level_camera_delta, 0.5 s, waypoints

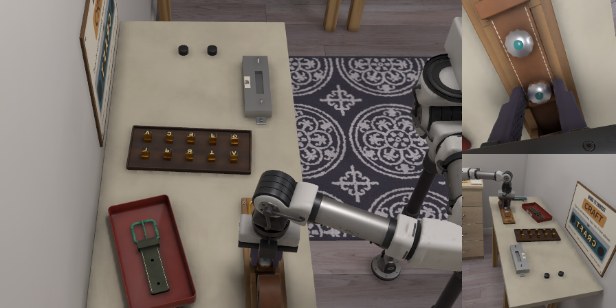R 102 1169 680, 0 100 0, 100 0 -9, 32. Camera 1990, 2 78 63, 100 -3 0

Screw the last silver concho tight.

R500500500501363500500
